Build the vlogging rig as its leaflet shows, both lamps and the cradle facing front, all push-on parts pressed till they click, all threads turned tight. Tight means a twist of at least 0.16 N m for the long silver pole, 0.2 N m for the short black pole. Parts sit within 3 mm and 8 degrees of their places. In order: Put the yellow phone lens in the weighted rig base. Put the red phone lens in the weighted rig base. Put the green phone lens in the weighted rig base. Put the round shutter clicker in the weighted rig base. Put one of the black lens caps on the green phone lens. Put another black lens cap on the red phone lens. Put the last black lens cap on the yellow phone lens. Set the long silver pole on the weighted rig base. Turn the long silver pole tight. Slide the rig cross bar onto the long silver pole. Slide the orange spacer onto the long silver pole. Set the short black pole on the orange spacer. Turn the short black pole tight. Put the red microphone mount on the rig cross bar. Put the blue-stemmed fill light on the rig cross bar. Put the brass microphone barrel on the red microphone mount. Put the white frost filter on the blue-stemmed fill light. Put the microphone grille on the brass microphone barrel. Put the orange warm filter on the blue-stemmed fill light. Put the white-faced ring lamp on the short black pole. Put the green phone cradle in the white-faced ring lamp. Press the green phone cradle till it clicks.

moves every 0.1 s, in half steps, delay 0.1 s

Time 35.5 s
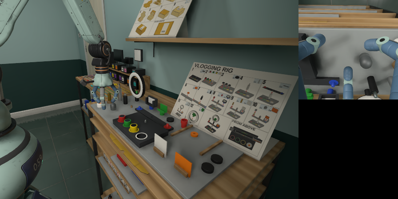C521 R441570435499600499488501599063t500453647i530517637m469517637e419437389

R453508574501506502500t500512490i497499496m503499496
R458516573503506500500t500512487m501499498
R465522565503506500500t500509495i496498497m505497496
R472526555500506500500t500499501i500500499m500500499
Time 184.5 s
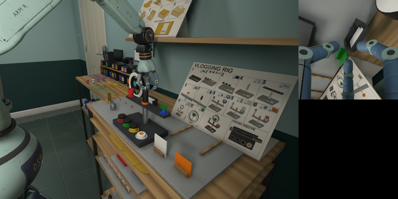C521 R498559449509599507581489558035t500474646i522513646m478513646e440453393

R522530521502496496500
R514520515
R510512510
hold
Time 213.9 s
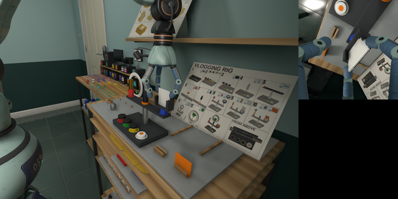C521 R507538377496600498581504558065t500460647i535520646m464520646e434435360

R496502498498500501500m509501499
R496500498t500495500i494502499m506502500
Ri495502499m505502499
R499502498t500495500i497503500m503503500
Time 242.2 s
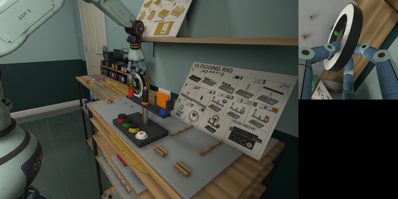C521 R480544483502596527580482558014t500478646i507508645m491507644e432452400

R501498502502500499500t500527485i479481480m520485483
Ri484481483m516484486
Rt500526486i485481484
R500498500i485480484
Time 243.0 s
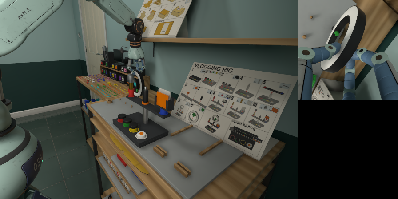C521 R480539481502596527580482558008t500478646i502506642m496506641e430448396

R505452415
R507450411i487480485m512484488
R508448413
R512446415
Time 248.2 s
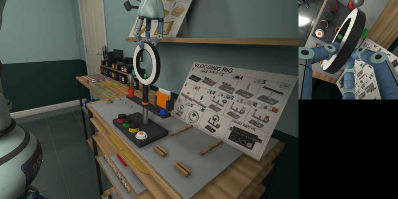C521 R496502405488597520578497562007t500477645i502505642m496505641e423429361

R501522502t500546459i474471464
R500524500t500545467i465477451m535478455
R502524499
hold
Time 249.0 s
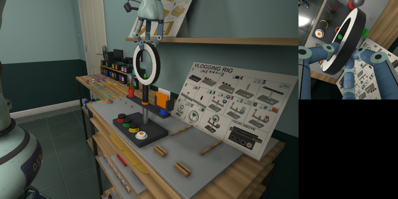C521 R496503405488597520579497562007t500477643i502505642m496505641e424429361

R503508500t500499500i501500500m499500500
Rt500496500i502501500m497501500
R501508502500498500500t500496500i503501500m496501500
Rm498501500
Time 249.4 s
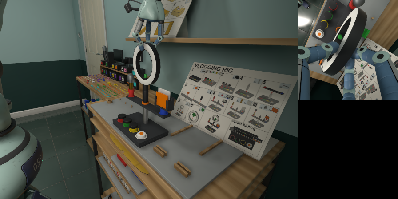C521 R496504405487597519578498562014t500473644i505507642m493506641e424429361

R500500500
hold
Rt500499501i510505502m492504503
R500498500t500500502i514506503m488506504
R500488500t500502502i514506503m488506504
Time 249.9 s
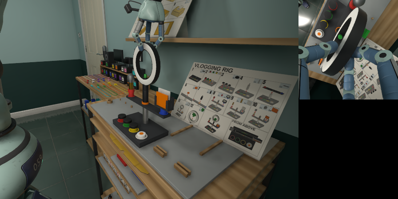C521 R496503405488597519578498562024t500472645i513510644m487509643e424429361

R500476500t500502502i510503503m491504503
R500468500t500501501
R500466500i503501501m497501501
R500476500
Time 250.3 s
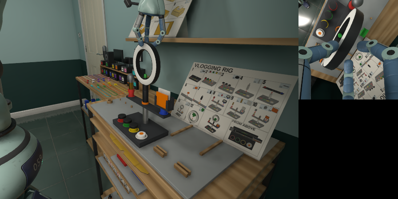C521 R496497405488597519578497562036t500473647i522513647m478513646e423429361

hold
Rm499500500
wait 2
R500500500
R500498500e497510500
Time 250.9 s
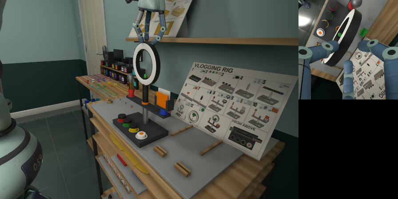C521 R496496405488597519578498562037t500473647i523514647m477513646e423429361

Re497518500
Re497526500
Re497530500
Re500536500
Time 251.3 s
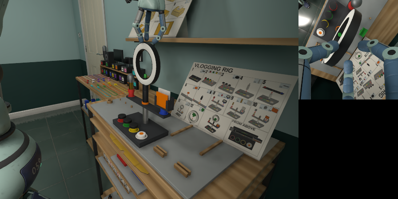C521 R496496405488597519578497562037t500473647i523514647m477513646e423434360

R500498500e500540500
Re500544500
Re503546500
Re504544502
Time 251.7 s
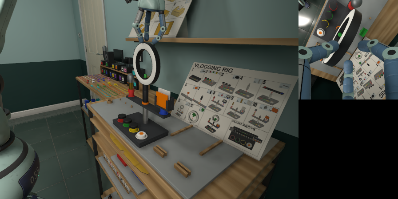C521 R496496405488597519578497562037t500473647i523514647m477513646e423443361

R500500500e504542502
Re505542504
Re507544502
Re508544504
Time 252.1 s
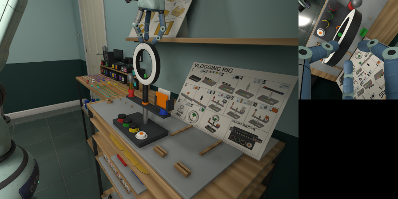C521 R496496405488597519578497562037t500473647i523514647m477513646e425452361

R500502500e508544504
Re511544504
Re512544506
Re511538504
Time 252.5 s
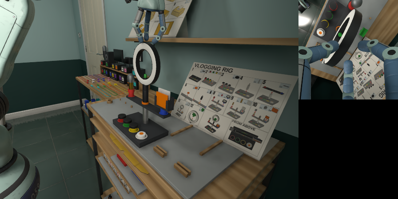C521 R496496405488597519578497562037t500473647i523514647m477513646e427462362

Re508526504
R500502500e505520504
Re504512502
hold
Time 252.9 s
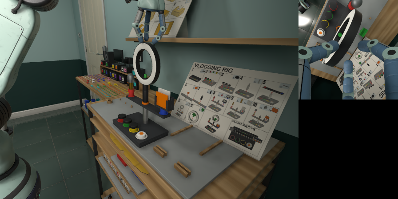C521 R496496405488597519578497562037t500473647i523514647m477513646e429467363

hold
hold
R495484504499500498500
R489466509495500496500
R474454528484502489500
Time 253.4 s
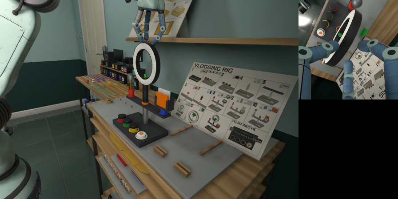C521 R495493405489598518578497562037t500473647i523514647m477513646e429467364

R459456552473502481500t500505500i496497500m504498500
R453490577461502472500
R461538591454502467500t500505500i496497500m504498500
R473572589454502467500t500501500m501499500
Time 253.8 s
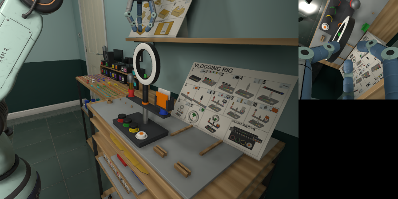C521 R488489417505600495579499562030t500478647i520511647m480512646e423467375

R484592583457502467500t500509496i488494494m511494495
R493602576461502469500t500501500i498499500m502499500
R500606568465500474500t500508497i490495496m509495496
R503612563466500476500t500513494i485491491m515491491
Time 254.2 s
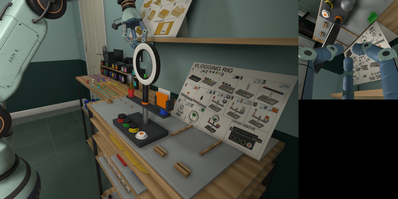C521 R485509434527589464579500561018t500482645i514508645m486509645e420472388

R507614558469502476500t500497502i504502502m497501502
R513614553472502476500t500493503
R517614548472500476500m490506506
R523616543471500479500
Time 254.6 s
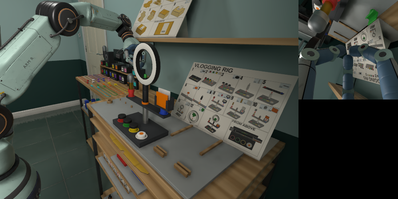C521 R488533446542572444580500560018t500482646i514508646m486508645e423487405

R531616537474500480500
R541614524478500482500
R548610513481500485500
R554588498
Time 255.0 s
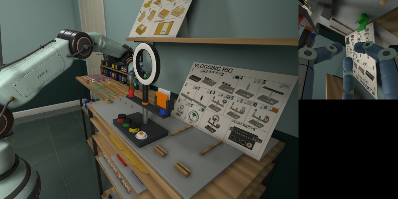C521 R495558452550553432580500560023t500480646i517510647m483509647e427510419

R556566487498500497500
R545540480
R534524481
R521512484
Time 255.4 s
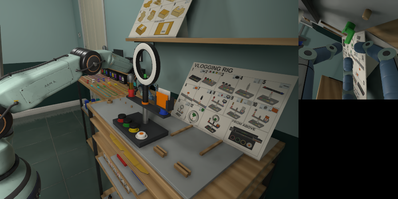C521 R506570449551550430581500559023t500480646i517510647m483510647e433519419

R512510486
R507506492
hold
R500500500
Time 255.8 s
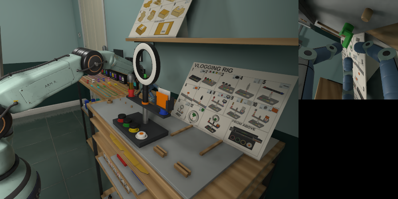C521 R509572447552550430580500559023t500480646i517510647m483510647e434518418

hold
R502500499
R510508490498498501500
R517516479
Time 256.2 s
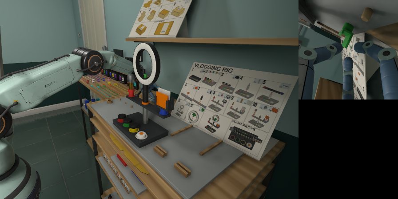C521 R509572447552550430580500560023t500480646i517510647m483510647e434517418

R520518474
R519516475t500504501i495498500m505498500
R517514482
R510510487t500505500i495497500m505497500
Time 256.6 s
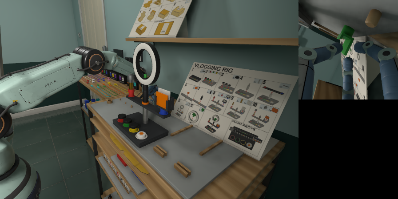C521 R513576442552550430580501560020t500482647i516509647m485509647e437516416

Rt500506500i495497500m505497500
Rt500506500i495497500m505497500
R500500500t500505500i495497500m505497500
Rt500500499i495497499m501499499
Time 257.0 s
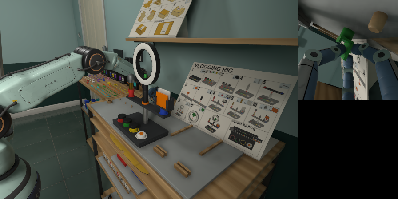C521 R514577440552550430580501560009t500488648i511507647m490506648e437516415

Rt500500499i494496499
Rt500505498i496497498m504497498
Rt500511496i493495495m510493495
Rt500516493i488492491m516490491
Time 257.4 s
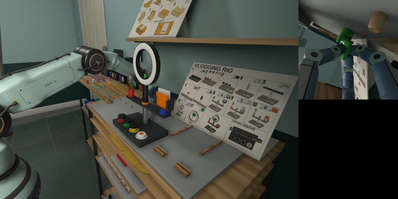C521 R514577440552550431580501560005t500488647i507505647m491506647e437516415

R500498500t500516491i486489489m516489489
R500486500t500515492
R500470500
R500458500m513488490
